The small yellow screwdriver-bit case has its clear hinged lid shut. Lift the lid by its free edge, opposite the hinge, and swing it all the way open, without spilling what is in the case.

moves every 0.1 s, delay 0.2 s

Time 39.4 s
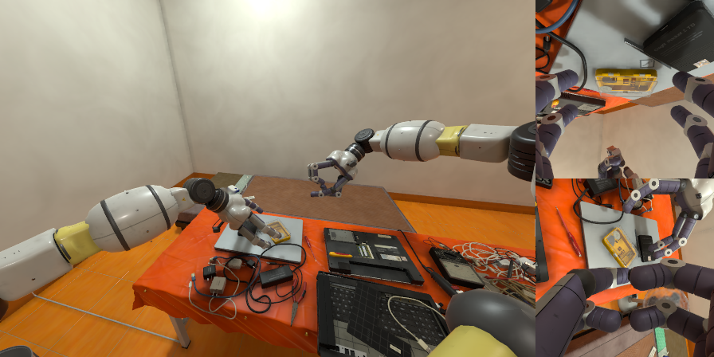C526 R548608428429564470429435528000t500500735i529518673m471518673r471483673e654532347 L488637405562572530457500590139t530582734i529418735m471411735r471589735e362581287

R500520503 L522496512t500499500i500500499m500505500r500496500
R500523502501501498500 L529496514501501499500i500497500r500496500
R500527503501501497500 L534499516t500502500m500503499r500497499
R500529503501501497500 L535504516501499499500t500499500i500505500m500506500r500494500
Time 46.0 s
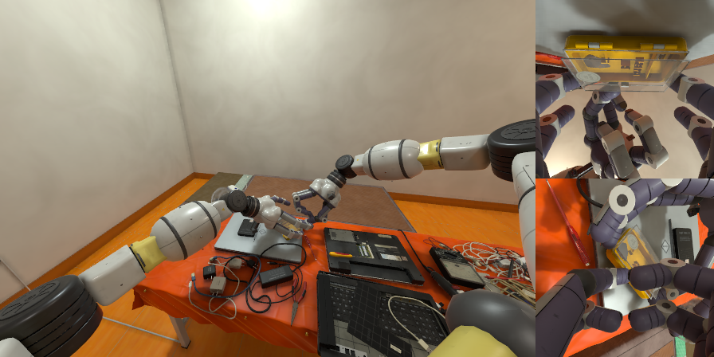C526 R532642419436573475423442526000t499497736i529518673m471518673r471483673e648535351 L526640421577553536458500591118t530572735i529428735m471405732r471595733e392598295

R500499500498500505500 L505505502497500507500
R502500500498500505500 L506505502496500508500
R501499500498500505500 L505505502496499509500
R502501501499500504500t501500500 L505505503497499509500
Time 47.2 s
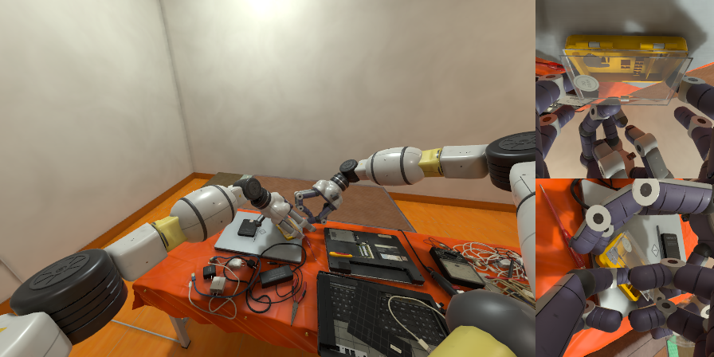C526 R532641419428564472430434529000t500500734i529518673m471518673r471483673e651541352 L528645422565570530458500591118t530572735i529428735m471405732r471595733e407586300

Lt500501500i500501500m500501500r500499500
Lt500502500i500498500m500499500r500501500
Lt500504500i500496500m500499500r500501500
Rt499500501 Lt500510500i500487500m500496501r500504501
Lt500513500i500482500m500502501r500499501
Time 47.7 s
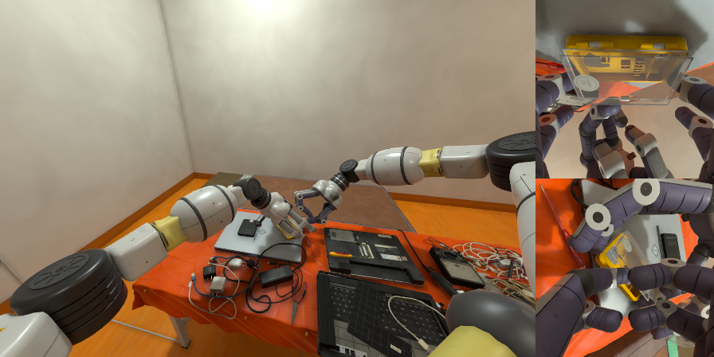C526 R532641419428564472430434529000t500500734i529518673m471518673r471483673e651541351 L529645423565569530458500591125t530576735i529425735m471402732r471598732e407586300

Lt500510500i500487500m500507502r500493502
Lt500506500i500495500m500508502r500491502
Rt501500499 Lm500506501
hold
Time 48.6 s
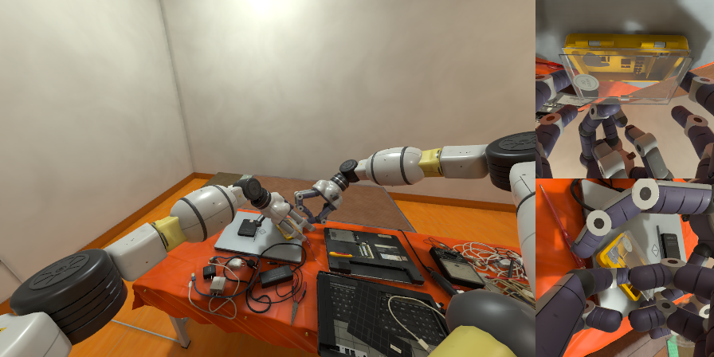C526 R532641419428564472430434529000t500500734i529518673m471518673r471483673e651541351 L528645422565569531458500591153t530589735i529410735m471410734r471591735e406586300

R498496499 L488488495
R498494499 L480482491499500501500
R496491499 L473479488498501503500
R494489498 L469478486497501505500
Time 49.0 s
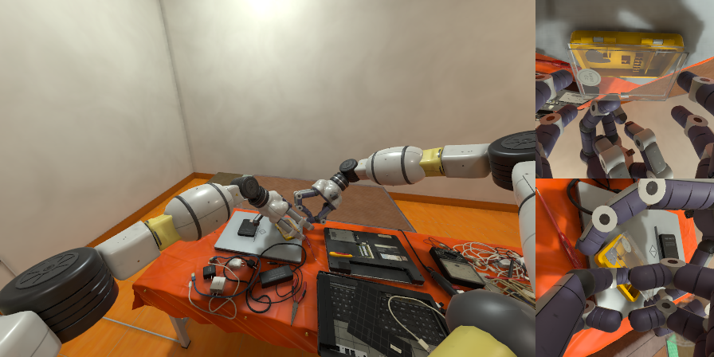C526 R531639418428564472431434529000t500500734i529518673m471518673r471483673e652540351 L524640420564570531457499590153t530589735i529410735m471410734r471591735e400583299

R492488496 L467480486496501506500
R491488495 L468483486495502508500
R490487495 L472485488495502509500
R489488496 L479489490495502509500
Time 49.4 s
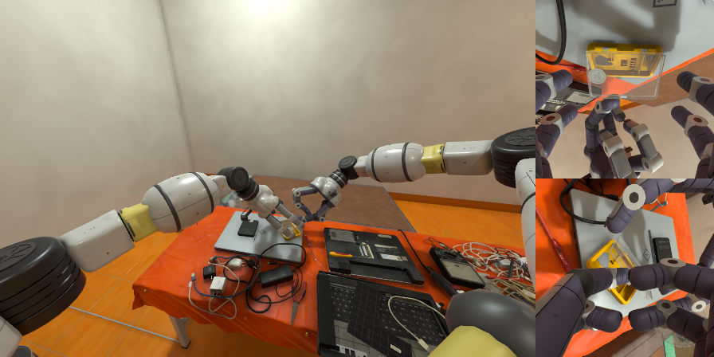C526 R527634417428564473431434529000t500500734i529518673m471518673r471483673e652537350 L509631414557577528458499591153t530589735i529410735m471410734r471591735e389574297

R490491495e499497500 L483493492495501508500
R491494496e499500501 L488496495496501506500
R494496497 L492498497
R496498499
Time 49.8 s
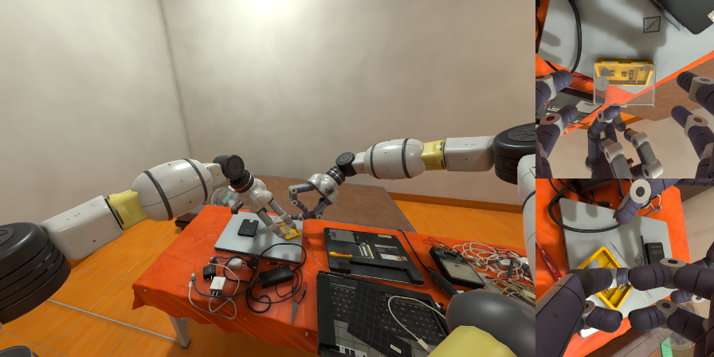C526 R524631415428564472430435529000t500500734i529518673m471518673r471483673e651536350 L502629411551583524458499591153t530589735i529410735m471410734r471591735e388566297

R498498500 L498500499499500501500
hold
hold
hold
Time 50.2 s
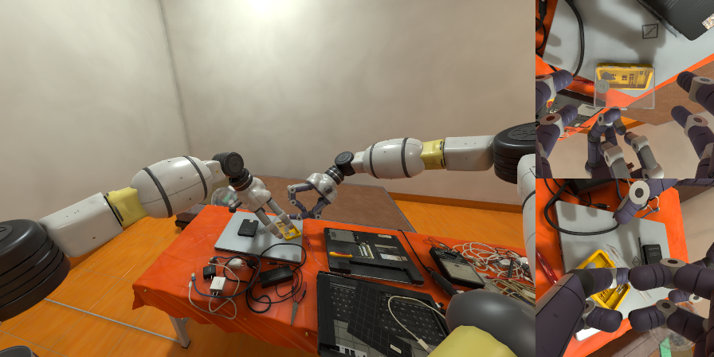C526 R523630415428564472430434529000t500500734i529518673m471518673r471483673e650535350 L501629410549584523459500591153t530589735i529410735m471410734r471591735e388565297

Lt500489501i500511501m500495501r500506500
Lt500479502i500514501
Lt500479502i500514501m500495500r500506500
Lt500479500i500514500m500495500r500505500
Lt500479499i500514500m500495500r500505500
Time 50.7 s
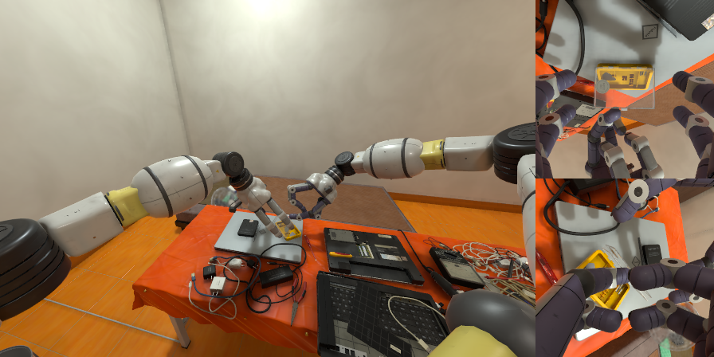C526 R523630415428564472431434529000t500500734i529518673m471518673r471483673e650535350 L501629410549584522459500591122t530570737i529423736m471405735r471596735e389565297

Lt500479499i500514500m500495500r500505500
Lt500480498i500514499m500495500r500505500
Lt500488498i500513499m500495500r500505500
Lt500495499i500512499m500495500r500505500
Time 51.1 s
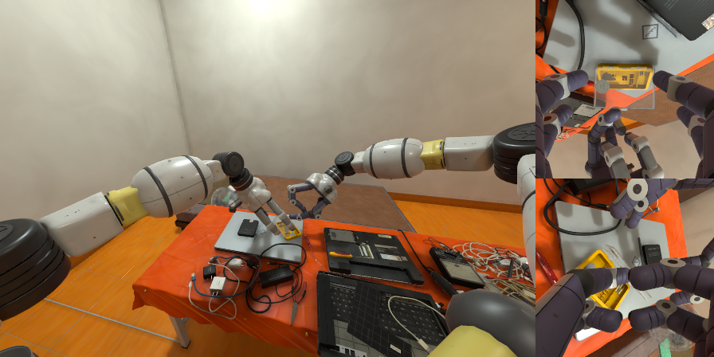C526 R523630415428564472431434529000t500500734i529518673m471518673r471483673e650535350 L501629410549584522459500591078t530544736i529440736m471399735r471603735e389565297

Li500510500m500495500r500505500
Li500510500m500496500
Li500510500
R499500499
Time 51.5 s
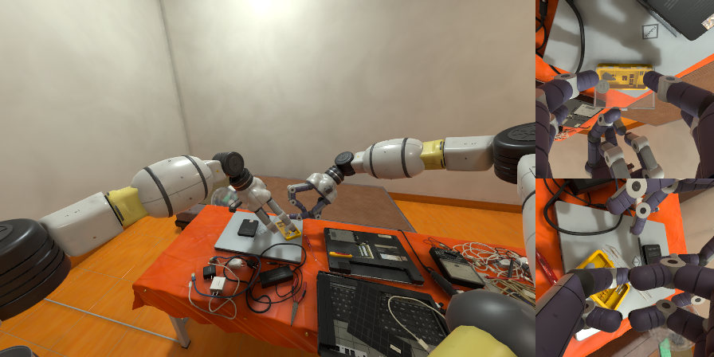C526 R523630415428564472431434529000t500500734i529518673m471518673r471483673e650535350 L501629410549584522459500591061t530539735i529452735m471392735r471609735e389565297

R494499497 Li500504500
R489498495
R484498493 L498502499
R481499491 L496503499
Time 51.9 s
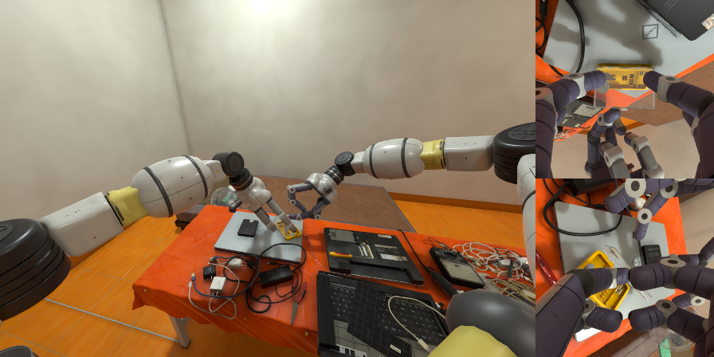C526 R520630414428564472431434529000t500500734i529518673m471518673r471483673e650535351 L501629410549584522459500591053t530539735i529461735m471391735r471610735e389565297

R481500491 L494505498
R482501492 L494506498
R485501493 L494507497
R490501495 L494507497
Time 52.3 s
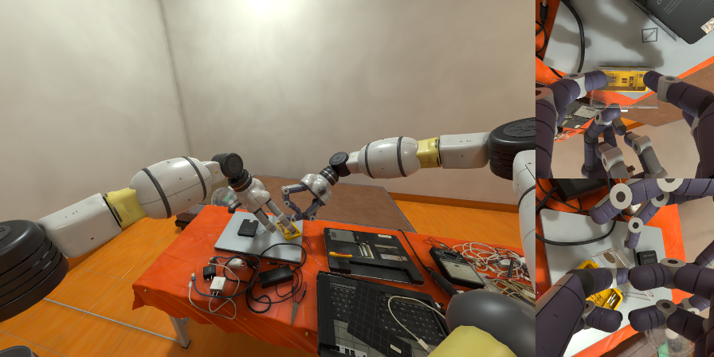C526 R513630410428564472430435529000t500500734i529518673m471518673r471483673e646532352 L499631410549584523459500591052t530539735i529461735m471391735r471610735e386566297

R500500500 L493508496501500498500
R510498504e507506498 L492509496502500497500
R522495510 L491511497502500496500
R532492514 L493511497501500496500
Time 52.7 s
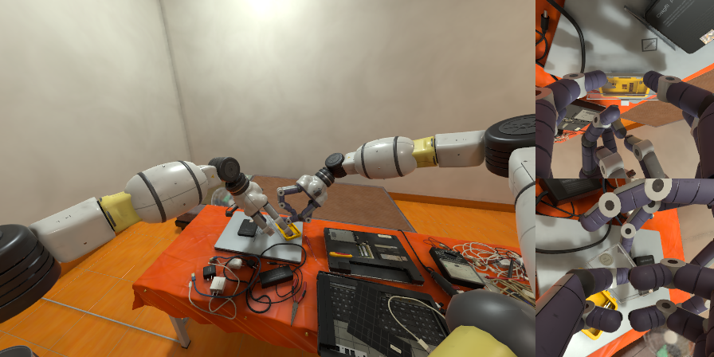C526 R512630410428564472430434529000t500500734i529518673m471518673r471483673e647533352 L496634408551583524458499591052t530539735i529461735m471391735r471610735e381569295

R539485518 L493511497501500495500
R541479519 L494511497501501495500
R543473520e512499491 L494512498501501496500
R542471519e510499492 L496509498502500496500e488511495
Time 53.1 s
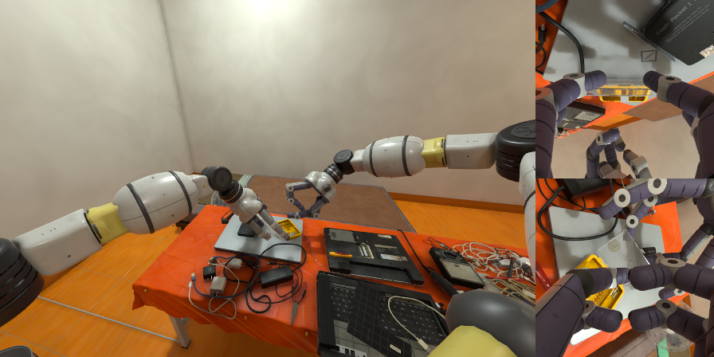C526 R525625416428563473431434529000t500500734i529518673m471518673r471483673e653534348 L494638407555579526458499591052t530539735i529461735m471391735r471610735e374575293

R538471517e507498494 L497507498502500496500e488509494
R533472515e503495496 L496503498502500496500
R523480511e500496498 L494500497501500495500
R516486507 L491501496501500496500
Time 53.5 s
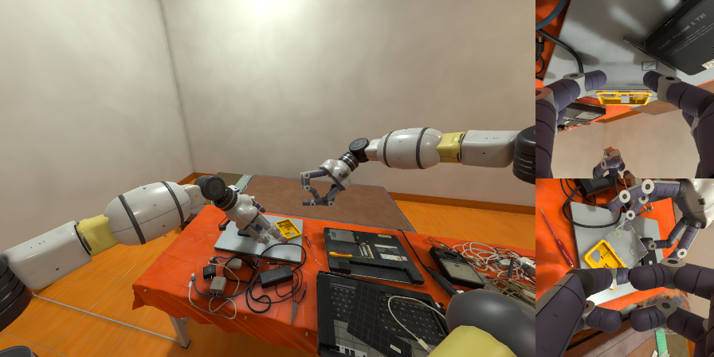C526 R541613423427563473431434529000t500500734i529518673m471518673r471483673e657533344 L492642407560575528459499591052t530539735i529461735m471391735r471609735e368580290

R508493504 L490500496
L492498496
R500501500 L493492497
L494488498
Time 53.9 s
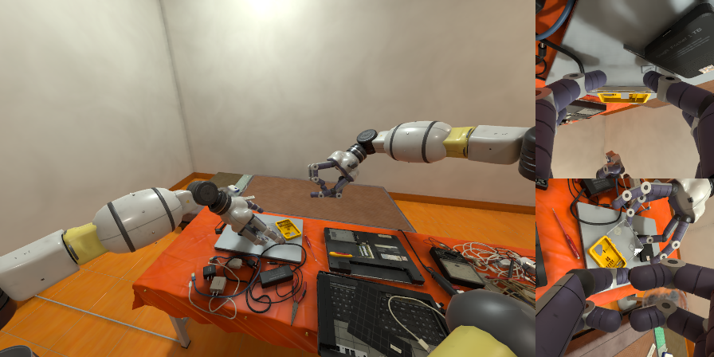C526 R547607426428564473431434529000t500500734i529518673m471518673r471483673e657532344 L489641405563572529458499591052t530539735i529461735m471391735r471609735e363582288

L496489499
hold
hold
L501500500500500499500
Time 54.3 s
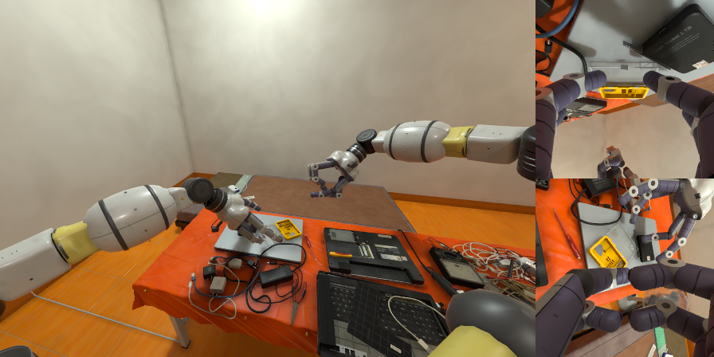C526 R547607426428564472431434529000t500500734i529518673m471518673r471483673e657532344 L487637404562572529458499591052t530539735i529461735m471391735r471609735e362580287

hold
Rt500499501i500500501m500500501r500500501
Rt504483507i500505518m500505518r500494518
Rt511452512i500531549m500531548r500468549
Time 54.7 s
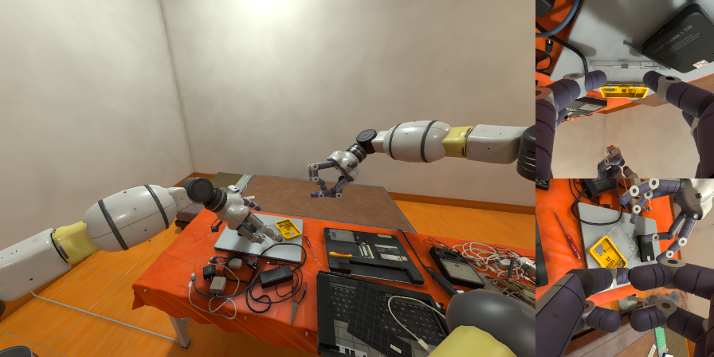C526 R547607426428564472431434529000t500500735i529518673m471518674r471483673e657532344 L487637404563572529458500591052t530539735i529461735m471391735r471609735e362581287

Rt518415506i500572558m500572558r500427558
Rt521416497i500588538m500588538r500411538
Rt515437489
Rt510467491
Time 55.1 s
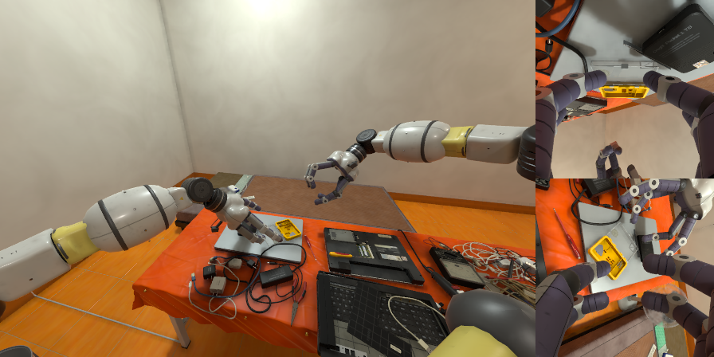C526 R547607426428564472430434529113t515431746i529569732m471569732r471430732e657532344 L487637404563572529458500591052t530539735i529461735m471391735r471609735e362581287

Rt505486494i500509498m500509498r500492498
Rt503494497i500504499r500497499
hold
Rr500499500
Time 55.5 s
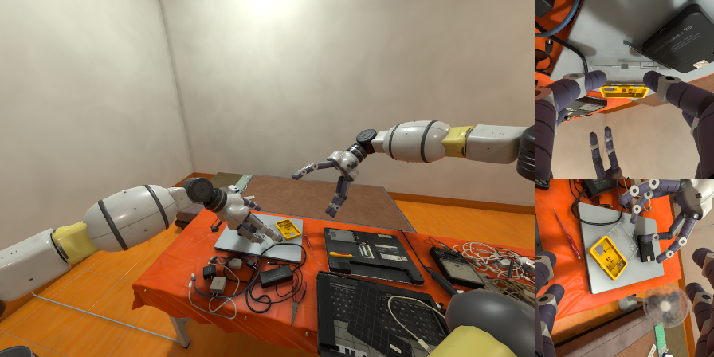C526 R547607426428564472431434529202t529384735i529615735m471615735r471385735e657532344 L487637404563572529458500591052t530539735i529461735m471391735r471609735e362581287

R499500499t500510500i500494500m500494500r500506500 L500498499t500529500i500471500m500539500r500461500
R496500498506499500500t500514500i500488500m500488500r500513500 L499488497t500539501i500459500m500529500r500471500
R492501497513497499500t500512500i500488500m500488500r500512500 L498476494t500546499i500453499m500508498r500492498
R489501495517495499500t500508500i500489500m500489500r500511500 L497465488t500537499i500458499m500477499r500523499
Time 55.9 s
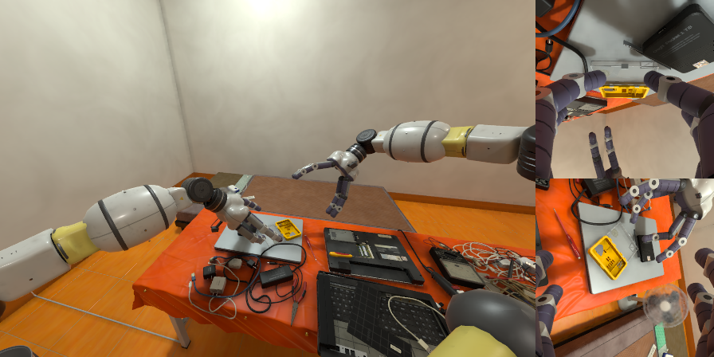C526 R547608425428564473430434529199t530388735i529612735m471612735r471388735e658532343 L487636404563572529458500591083t530555735i529446736m471412736r471588737e361580286

R487503495519494499500t500506500i500488500m500489500r500512500 L496461481t500539499i500465500m500473501r500527501
R485504494520491501500t500505500i500489500m500489500r500512500 L493462474t500525500i500480500m500475499r500525499
R484505494520487502500t500506500i500489500m500489500r500510500 L492466470i500487499r500514499
R483508495520482504500t500507500i500495500m500496500r500505500e503511502 L493475473m500493499
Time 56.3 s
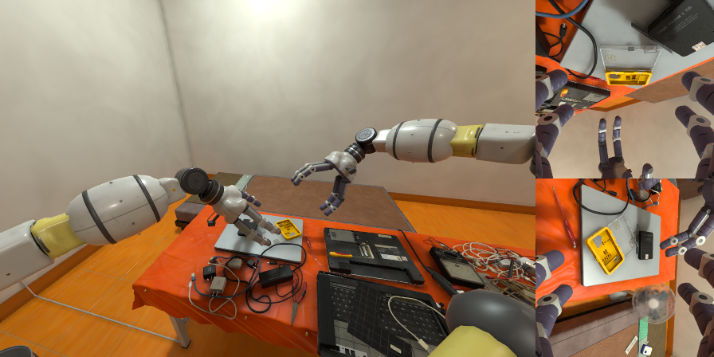C526 R541609424431570485429430501168t530401734i529594735m471595735r471406735e662531339 L485620396563572530458499591199t530614735i529390735m471390735r471610735e354571283

R483510496520477505500t500508500i500496500m500496500r500503500e497513508 L495483479t500501500
R483512496520472505500t500499500i500496500m500496500r500504500e488511515 L497493489i500499500
R481513496522467505500t500506501i500483501m500483501r500517501e480508520
R481514497523463505500t500501500i500499500m500499500r500501500e474507523
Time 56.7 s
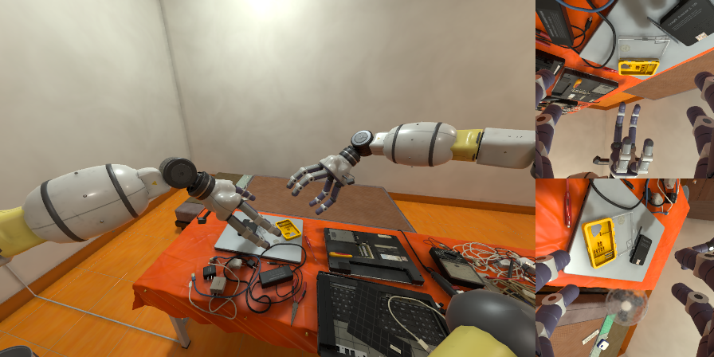C526 R534613422432571483440432457154t530409735i529588735m471588735r471412735e661535342 L483612387563572530457499590202t530617735i529383734m471383734r471617734e348566279

R481516497525459503500t500511501i500491501m500491501r500509501e469504524 L500500500
R481516496527458500500t500501499i500509499m500508499r500491499e466500524
R480515495529458498500e464486519
R483515495528461496500i500508499e467476512
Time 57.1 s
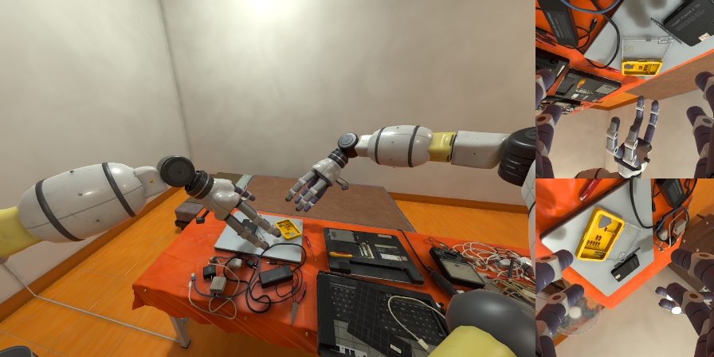C526 R527620420441576472484456412139t530416735i529580735m471580735r471420735e649537352 L483612387563572529458500591202t530617735i529383734m471383734r471617734e348566279

R484515495528464494500t500499500
R486515495525470493500r500499500
R488515495520477493500
R490513497512487496500
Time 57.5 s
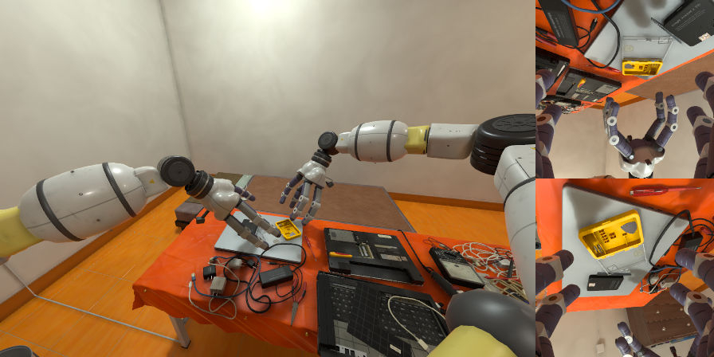C526 R521628418461589479533492406150t530412734i529587734m471587734r471413734e637529356 L483612387563572529459500591202t530617735i529383734m471383734r471617734e348566279

R493510497 L500500500
R498506499
hold
hold
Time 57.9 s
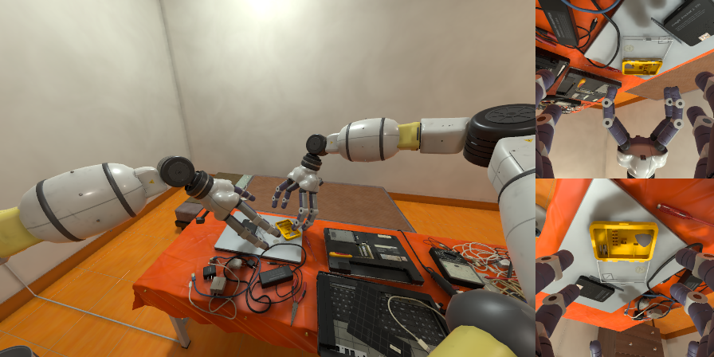C526 R518632417466593484544501410150t530412734i529587734m471587734r471412734e634527357 L483612387563572529458500591202t530617735i529383734m471383734r471617734e348566279

R500499500500500500500
R499502500
R494509499
R489517498500501500500
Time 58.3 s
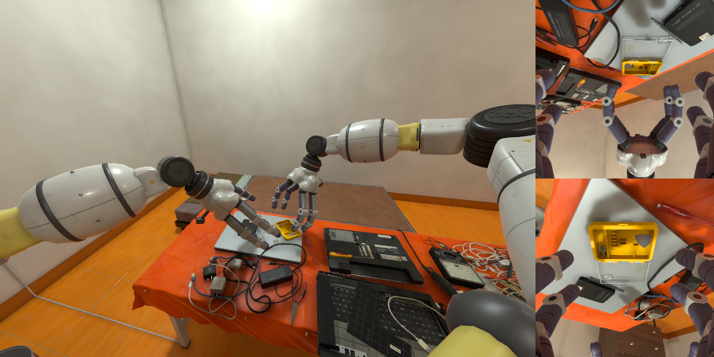C526 R518632417466593484544500410150t530412734i529587734m471587734r471412734e634527357 L483613387563572529458500591202t530617735i529383734m471383734r471617734e348566279

R486522497
R487522497500501500500e491508507
R492522498e496509505
R498521500e499510504
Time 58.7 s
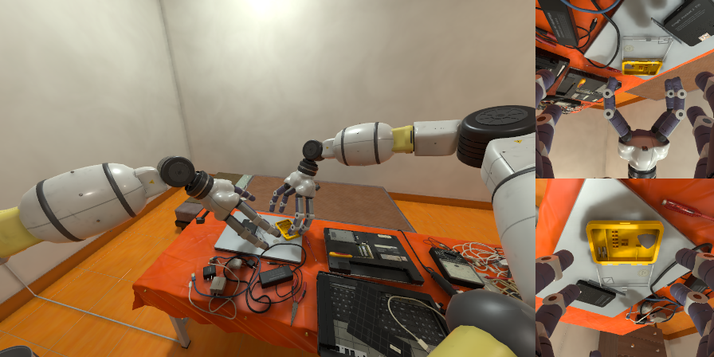C526 R513640416466593484543500410150t530412734i529587734m471587734r471412734e630529359 L483612387563572529458500591202t530617735i529383734m471383734r471617734e348566279

R501516500
R501509500
R500503500
hold
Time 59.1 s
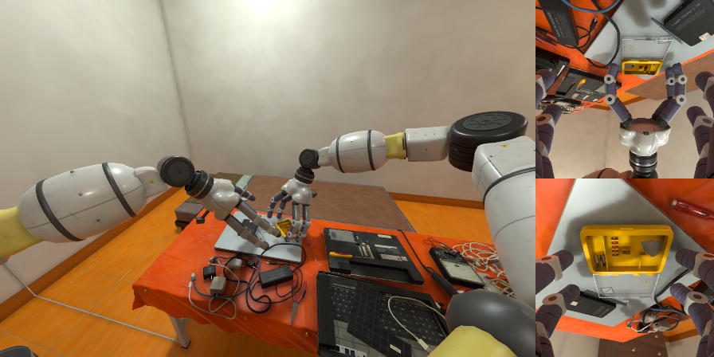C526 R512647416466593484543500409150t530412734i529587734m471587734r471412734e629532361 L483612387563572529458500591202t530617735i529383734m471383734r471617734e348566279

hold
hold
Rt500507500i500493500m500494500r500506500
Rt500513500i500487500m500488500r500513500
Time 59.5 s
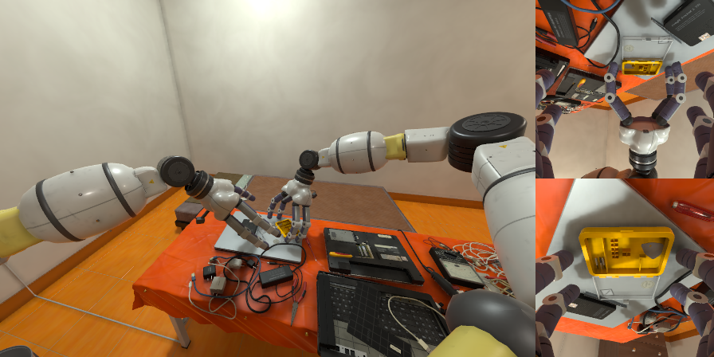C526 R512647416466593484542500409150t530413734i529588734m471587734r471412734e629532361 L483612387563572529458500591202t530617735i529383734m471383734r471617734e348566279

Ri500487500m500487500r500513500
Ri500487500m500487500r500513500
Rt500503500i500494500m500495500r500505500
Rt500504500i500494500m500495500r500505500
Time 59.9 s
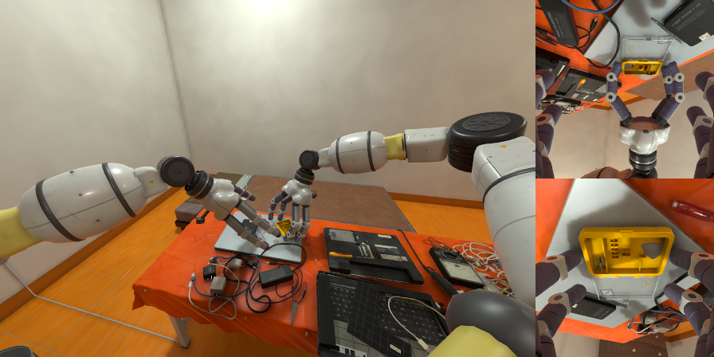C526 R512647416466593484542500409126t530425734i529576734m471573734r471426734e629532361 L483612387563572529458500591202t530617735i529383734m471383734r471617734e348566279

Rt500499500i500498500m500499500r500501500
Rt500504500i500485500m500485499r500515499
Rt500513499i500471498m500473497r500527497
Rt500520499i500465497m500468496r500532496
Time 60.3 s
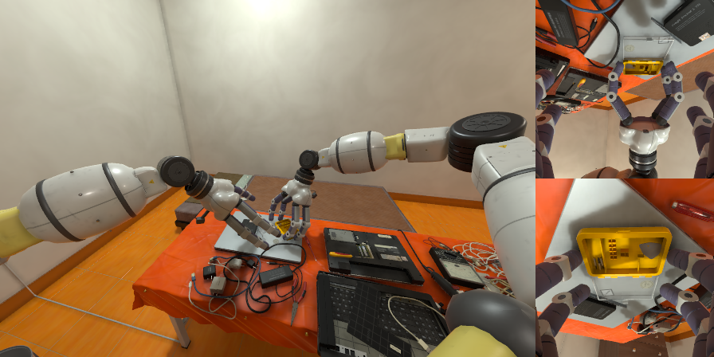C526 R512647416466593484542500409121t530426734i529573734m471567734r471433734e629532361 L483612387563572529458500591202t530617735i529383734m471383734r471617734e348566279

Rt500515499i500475498m500485498r500515498
Rt500517499m500496500r500504500
Rt500513499i500481499m500507502r500493502
Rt500510500i500484500m500510503r500490503
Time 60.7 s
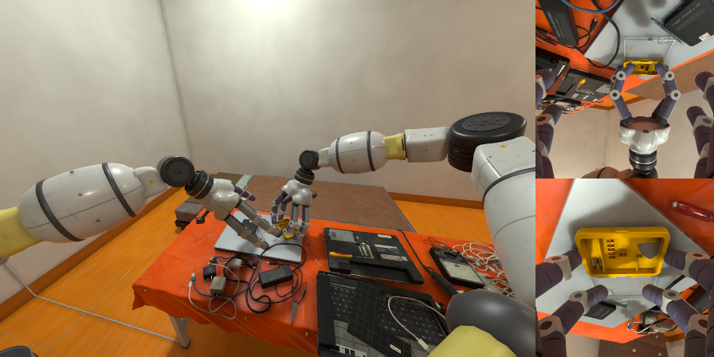C526 R512647416466593484542499409118t530426734i529570734m471541731r471459731e629532361 L483612387563572529458500591202t530617735i529383734m471383734r471617734e348566279

Rt500508500i500487500m500511502r500489502
Rt500506500i500490500m500510501r500490501
R502501500501503501500m500508500r500492500
R504500501501506501500t500505500i500491500
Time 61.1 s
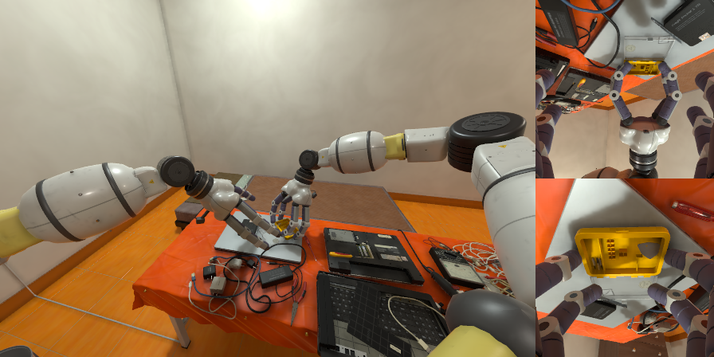C526 R512647416466593484542500409119t530426734i529570734m471553734r471447734e629532361 L483612387563572529458500591202t530617735i529383734m471383734r471617734e348566279

R505500501501508501500i500492500m500504500r500496500
R504501502500510500500t500505500
R503501503500511500500
R502500504501512500500i500493500m500502500r500498500
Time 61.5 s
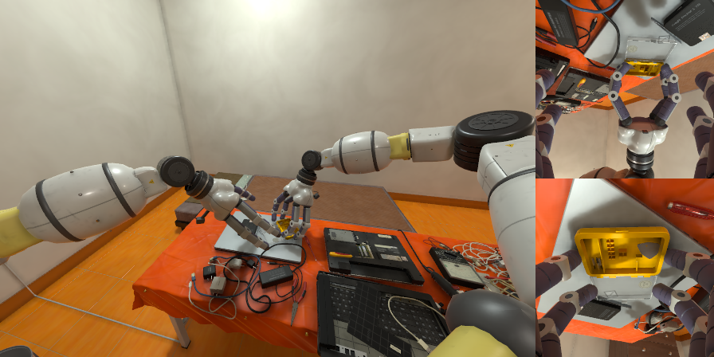C526 R514647417465593488530499405120t530425734i529570734m471558734r471441734e632530359 L483612387563572529458500591202t530617735i529383734m471383734r471617734e348566279

R502500505501513501500
R501500505501514501500t500504500
R501500506501515500500e505493495
R500500505501515500500e503492495
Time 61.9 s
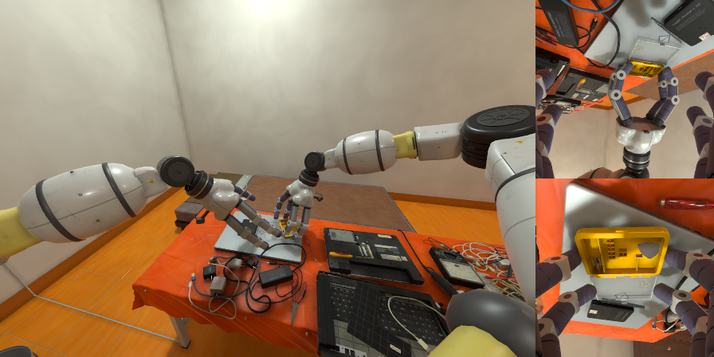C526 R515647420463593496511500401120t530425734i529571734m471560734r471440734e634527357 L483612387563572529458500591202t530617735i529383734m471383734r471617734e348566279

R500500506501515500500
R501500506501515500500
R501501505501514500500m500501501r500499501
R501500505501514501500
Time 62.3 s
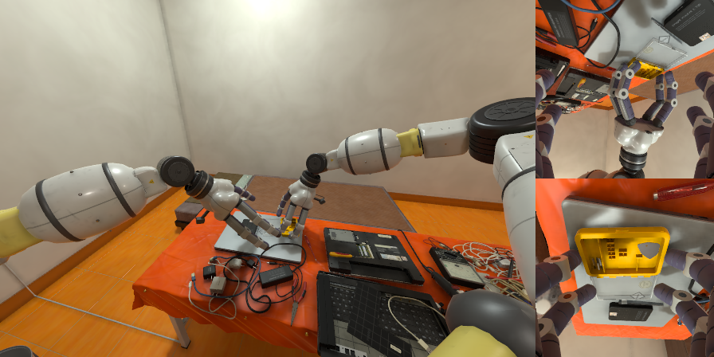C526 R515646422463593504488500401120t530425734i529571734m471560734r471440734e634523355 L483612387563572529458500591202t530617735i529383734m471383734r471617734e348566279

R501500505501514500500
R501500505501513500500
R501500505501511500500
R502501504500510500500
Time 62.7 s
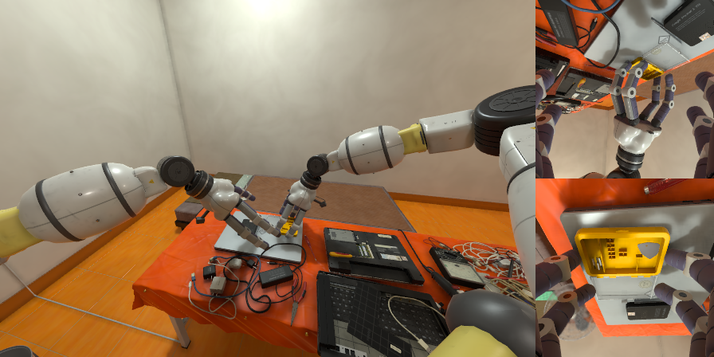C526 R516647425464593512469500405120t530425734i529571734m471561735r471439735e632517353 L483612387563572529458500591202t530617735i529383734m471383734r471617734e348566279

R501501503500509500500
R500501503501507500500
hold
R500501501501501499500
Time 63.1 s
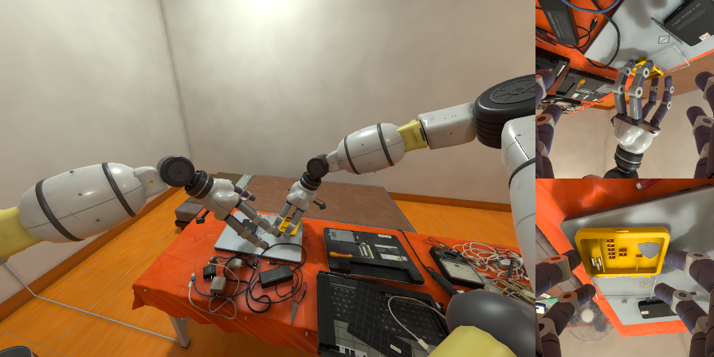C526 R516647426465593515458499409120t530425734i529571734m471561735r471439735e629512352 L483612387563572529458500591202t530617735i529383734m471383734r471617734e348566279

hold
R500501500
Rt500503500i500494500
Rt500501500i500498500
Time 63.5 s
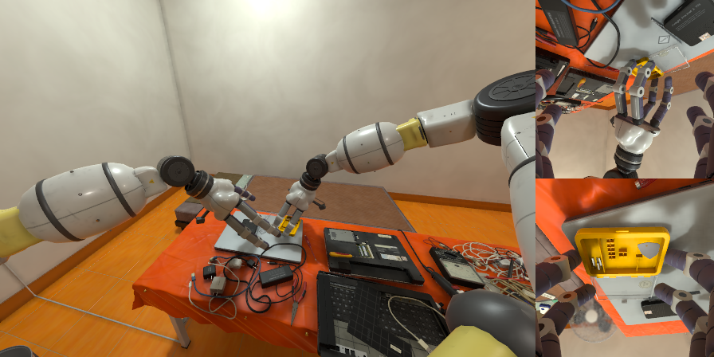C526 R516647426466593516457500409120t530425734i529571734m471561735r471439735e628512352 L483612387563572529458500591202t530617735i529383734m471383734r471617734e348566279

Rt500499500i500501500m500501500r500499500
Rt500497500i500503500m500504500r500496500
Rt500495500i500506500m500506500r500494500
Rt500484500i500518500m500524500r500476500
Rt500483500i500526500m500527500r500473500
Rt500492500i500525499
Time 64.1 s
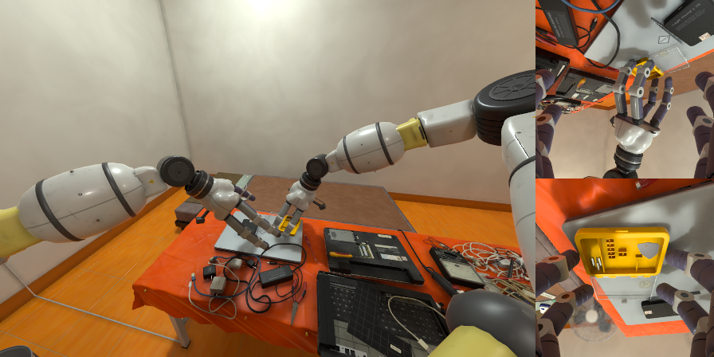C526 R516647426466593516458500409144t530412735i529582734m471576735r471423735e628511352 L483612387563572529458500591202t530617735i529383734m471383734r471617734e348566279

Ri500517498
Ri500508499
Rt500501500i500495501
Ri500489501
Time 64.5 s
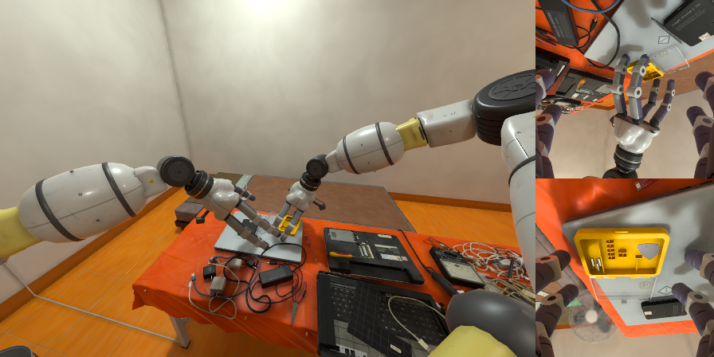C526 R516647426466593516458500409169t530409735i529603733m471591735r471409735e628511352 L483612387563572529458500591202t530617735i529383734m471383734r471617734e348566279

Ri500489501
R500498500i500492501
R500494500i500495501
R500484500e507498496
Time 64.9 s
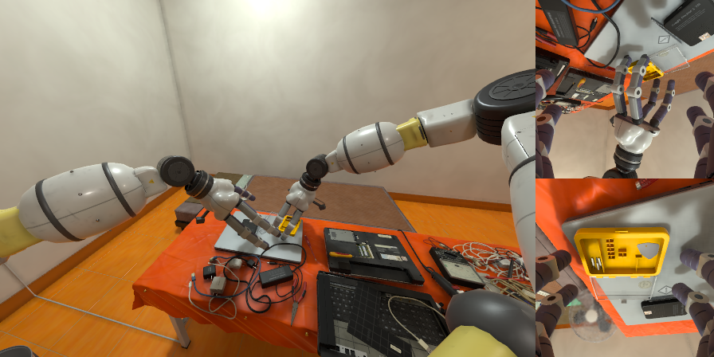C526 R516647426466593516458500409158t530409734i529592734m471591735r471409735e628511352 L483612387563572529458500591202t530617735i529383734m471383734r471617734e348566279

R501474500i500500499e510495493
R504465499i500501500
R506461497
R511463495
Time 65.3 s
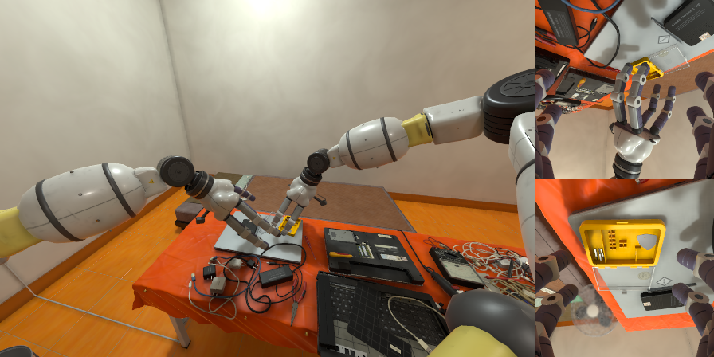C526 R517637426466593517458501409155t530409734i529590734m471591735r471409735e631509349 L483612387563572529458500591202t530617735i529383734m471383734r471617734e348566279

R514468493
R515477492
R514485493
R509493496
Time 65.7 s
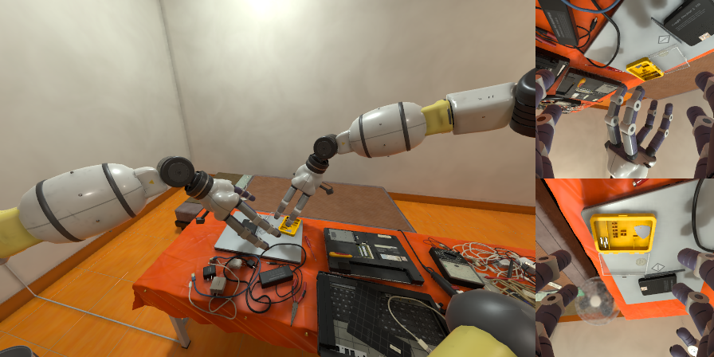C526 R522624424466592517457501409156t530409734i529591735m471591735r471409735e638505342 L483612387563572529458500591202t530617735i529383734m471383734r471617734e348566279

hold
hold
hold
hold
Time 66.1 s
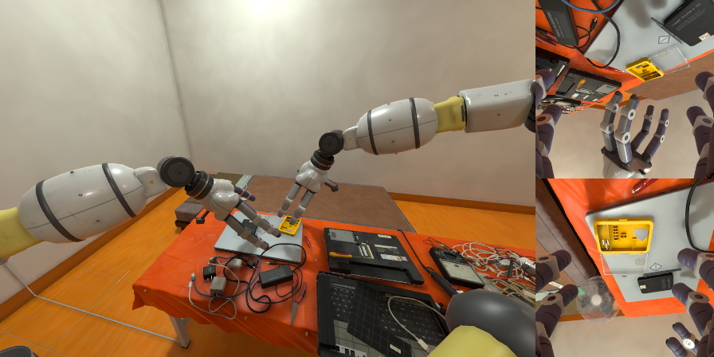C526 R524622423466593517458501409156t530409734i529591735m471591735r471409735e641505341 L483612387563572529458500591202t530617735i529383734m471383734r471617734e348566279

hold
hold
hold
hold
